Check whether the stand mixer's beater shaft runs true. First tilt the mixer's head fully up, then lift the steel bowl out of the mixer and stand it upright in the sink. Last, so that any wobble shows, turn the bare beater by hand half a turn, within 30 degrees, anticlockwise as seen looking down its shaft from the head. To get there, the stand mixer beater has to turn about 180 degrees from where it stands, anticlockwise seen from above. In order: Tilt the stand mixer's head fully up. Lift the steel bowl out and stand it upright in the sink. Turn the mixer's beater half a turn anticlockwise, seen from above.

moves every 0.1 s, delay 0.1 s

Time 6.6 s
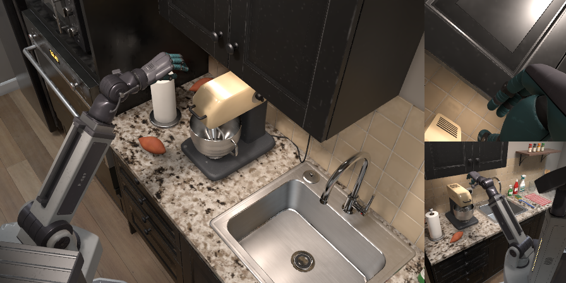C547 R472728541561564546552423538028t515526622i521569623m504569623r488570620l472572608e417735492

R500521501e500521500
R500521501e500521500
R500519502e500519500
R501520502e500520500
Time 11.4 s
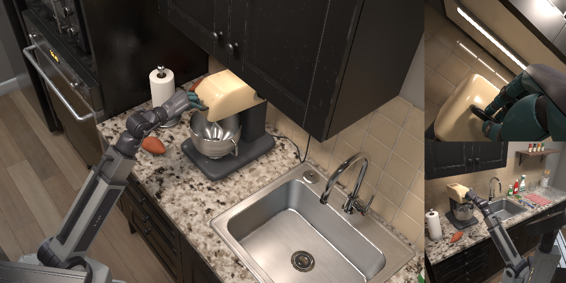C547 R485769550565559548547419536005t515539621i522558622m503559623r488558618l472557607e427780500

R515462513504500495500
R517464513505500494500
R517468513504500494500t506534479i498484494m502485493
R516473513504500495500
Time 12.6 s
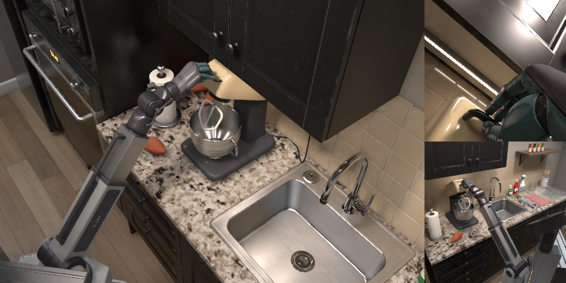C547 R495745558571547553538412528009t515537621i521561622m504562623r488560618l472558608e438763508

Rt500493500i500507501m500506500r500507500l500507500
Rt500491501i500507501r500507501l500507500
Rt500491501m500502499r500504501l501506500
Rt500497501i500501500l500505500
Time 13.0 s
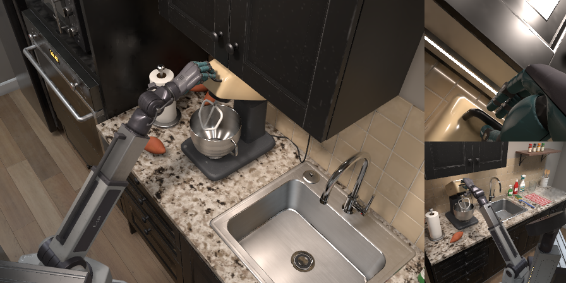C547 R496745558571547553538412528022t515530621i521568623m504567624r488566619l472565608e438763508

R499500501l500504500
R497499499i500498500l499504500
R492496495t500501500
R488496490t500502500i499500500m500499500r500499500l500504500
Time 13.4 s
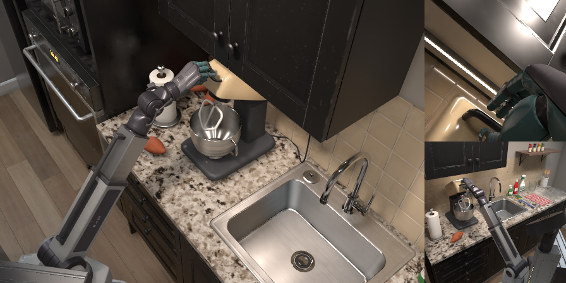C547 R495745557571547553537412528023t515528622i521567623m504567623r488567619l472570608e438763508

R485506488t500505500i500497500m500495500r500495500l501500500
R486520489i500496500
R492532494t500504500i500495500m500495500r500495500l500499500
R498538500t500504500i500495499m500495500r500495500
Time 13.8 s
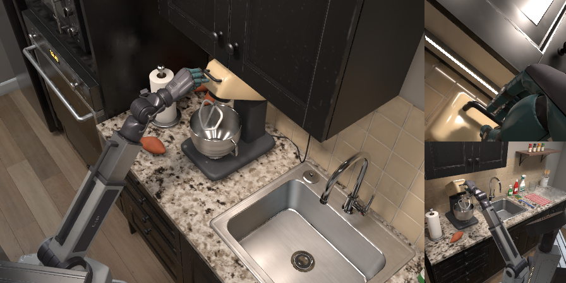C547 R489749552571546553537411528015t515533622i521564623m504562623r488562619l473571608e433766503

R503540504t500504500i500495499m500495500r500495500
R507538507m500495500r500495500l500505500
R515527512t500503500i500499500m500495500r500495500
R521513517t500504500m500495500r500495500
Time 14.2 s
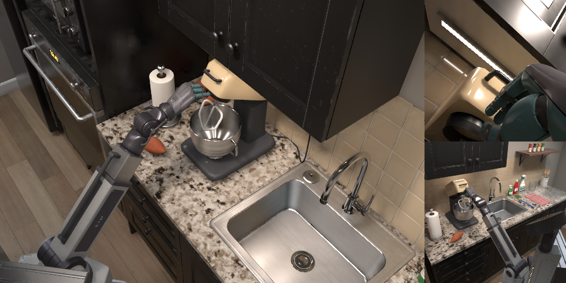C547 R491765553571546553537411528005t515537622i521559622m504556623r488556619l472573608e432780503

R521493517500500500500m500496500r500496500l500501500
R518476515501500499500t500504500i500496499
R518470515501500498500t500504500i500497499
R518472514t500501499i500501500
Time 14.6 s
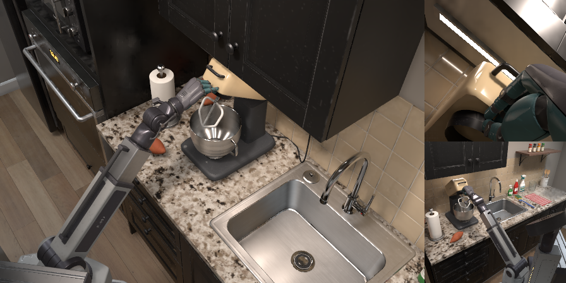C547 R499759560572545553536411527000t515540622i521552620m504547621r488551619l472574608e441777510

R516476513501500499500t500505498i500501500m500502501
R514480511501500499500i500501501
R512484510501500499500
R510487508501500499500t501510496i500498500m500501501
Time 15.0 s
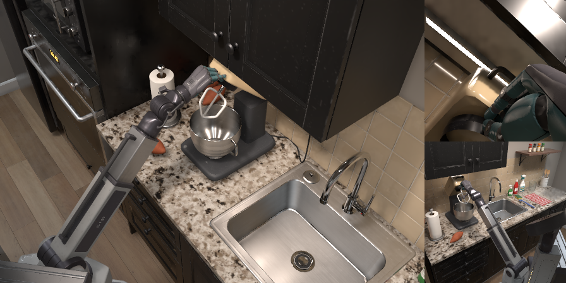C547 R504752563572544553535410526000t515540622i521551620m505547621r488551619l472575608e445771513

R509489507t503524488i499490496m500497498l500499500
R508491506t505535478i499483492m500493496
R506492505500500499500t506534478i499483492l500498500
R506493505l501497500
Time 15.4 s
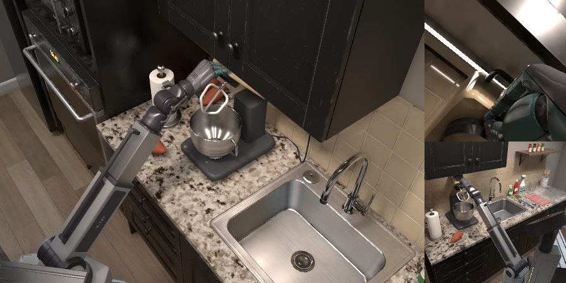C547 R507748566573543554535410525000t514542621i520548619m504544619r488548618l472574608e448767516

R505494504t507535478i499486493l501496500
Rt506529484i499490495m501499500
Rt505523489i500494497m501501501l500498500
Rt503515494i499498499m501503502
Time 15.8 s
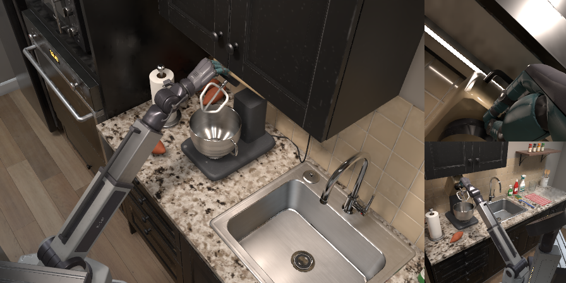C547 R508747566573542554534409525000t514543621i522546618m504544619r488547618l473570608e449766516

R503498504l500499500
Rt503518493i498497499m500502501
R501498502t503517493i499498499m500504501r499506502
R496497498t502504497i500508502m499511502r499513503l500503500
R487498491t501486500i501517504m499520504r498522502l500504500
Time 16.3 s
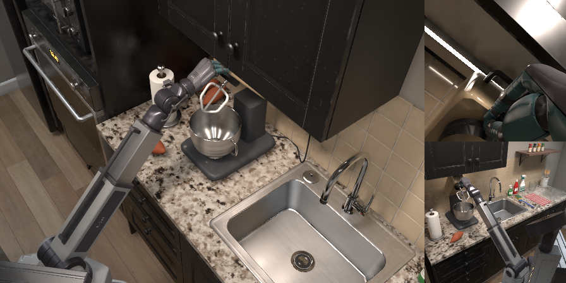C547 R507747566573542554534409525000t514542622i520549619m505546620r488549618l473569608e448766516

R477500484499499501500t501479500i500520503m500523503r498523501l500505500
R470510480498499502500i500517502m500515501r500518500l500504500
R467522478497500504500i500512500m500511499l500503500
R466531478496500505500m500506500r501503500l500502500
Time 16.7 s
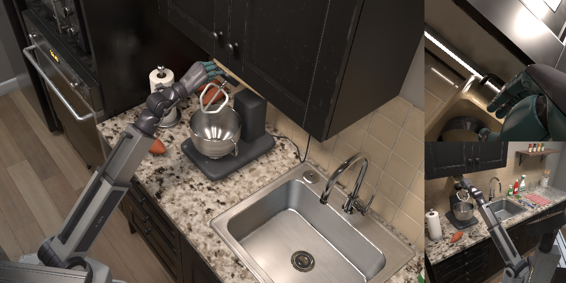C547 R498749559572544554535410526031t515523622i521569623m504569623r487573620l472575608e438769508

R467533479495500506500
R467533479495500506500
R467534479495500506500
R474536484494500508500
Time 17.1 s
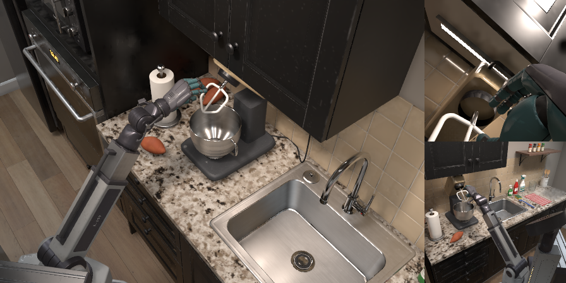C547 R485761550569552551541414531038t515521622i521574623m504574623r487575620l472576607e428776501

R487538494492500512500
R499539502489500514500
R505538507488500515500
R506535507488500515500
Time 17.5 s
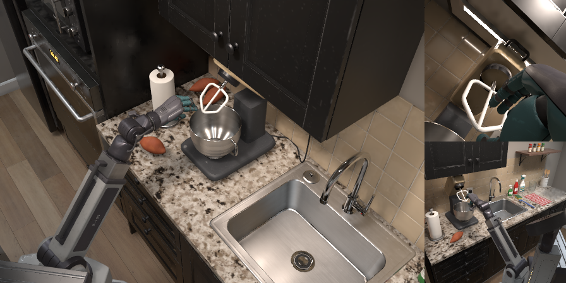C547 R478780546559569543555427541038t515521622i521574623m504574623r487575620l472576607e423782498

R505532506489500514500
R504529504491500513500
R503525504492500511500
R502521503493500509500
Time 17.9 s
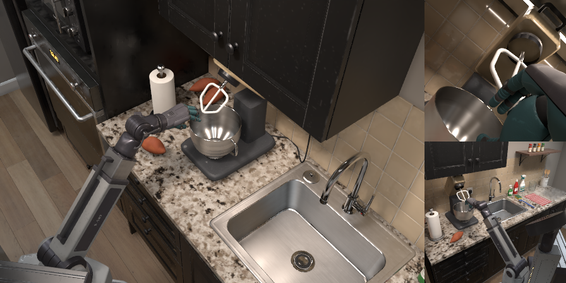C547 R480792548545583534566444549038t515521622i521574623m504574623r487575620l472576607e427782501

R501516502494500507500
R500511501496500505500
R500505501498500503500
hold
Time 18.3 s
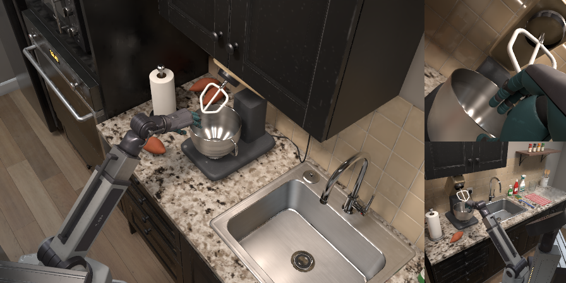C547 R480799548536589527572455553038t515521622i521574623m504574623r487575620l472576607e430783503

hold
R502506502498500501500t500502500i500498500m500499500r500498500l500499500
R503512503497500503500t500505499i500499500m500498499r500496500l500496500
R504517504497500504500t501517496i500493500m500495499r500496500
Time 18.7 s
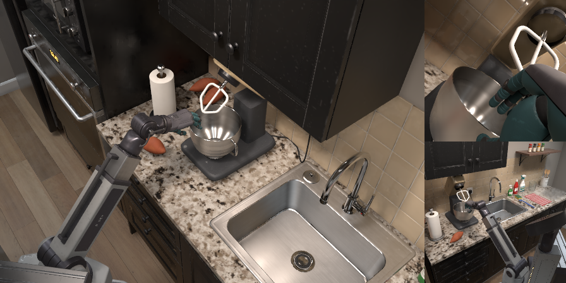C547 R480800548535590526572457554038t515521622i521574623m504574623r487574620l472576607e430783504

R504519503497500505500t500502500i500499500m500497500l500497500
R504518503497499504500t500500501i500497500m500497500r500497500l500498500
R503516503t500500501m500500501r500497500l500497500
R501514502t501515496i500491499m500497499
